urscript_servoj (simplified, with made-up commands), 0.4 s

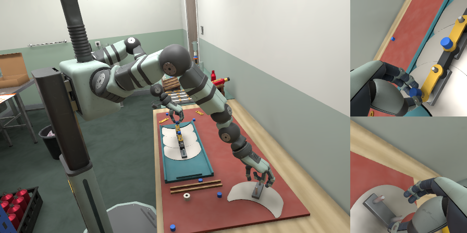R joints 142 58 -27 93 20 15 0, 351 -653 874, 0 0 -100, 38 -92 0, 47, tips 13 11 105, 20 72 106, 5 70 105, -9 34 55. L joints 108 -5 53 106 34 23 -30, 413 -98 884, -2 6 -100, -70 71 5, 9, tips 12 -28 104, 20 -50 105, 5 -50 105, -8 -36 47. Torso joints 768. Base. Camera -192 -1013 1434, 49 76 -43, 80 -58 -10
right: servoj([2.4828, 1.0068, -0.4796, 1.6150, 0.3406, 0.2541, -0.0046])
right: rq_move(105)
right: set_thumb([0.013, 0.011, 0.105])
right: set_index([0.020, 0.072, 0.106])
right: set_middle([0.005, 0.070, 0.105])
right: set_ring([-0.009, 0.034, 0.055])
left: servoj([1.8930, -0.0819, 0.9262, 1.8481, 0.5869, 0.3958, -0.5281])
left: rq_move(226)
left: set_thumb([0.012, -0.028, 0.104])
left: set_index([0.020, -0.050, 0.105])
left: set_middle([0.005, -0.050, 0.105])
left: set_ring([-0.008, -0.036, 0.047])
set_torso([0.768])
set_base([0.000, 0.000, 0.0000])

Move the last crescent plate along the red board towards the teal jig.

right: servoj([2.4838, 1.0069, -0.4820, 1.6158, 0.3395, 0.2549, -0.0048])
right: rq_move(102)
right: set_thumb([0.013, 0.009, 0.105])
right: set_index([0.020, 0.070, 0.106])
left: servoj([1.8744, -0.0953, 0.9156, 1.8264, 0.5825, 0.3921, -0.5340])
left: rq_move(255)
left: set_thumb([0.014, -0.038, 0.101])
left: set_index([0.019, -0.045, 0.103])
left: set_middle([0.006, -0.046, 0.103])
set_base([0.000, 0.000, -0.0004])
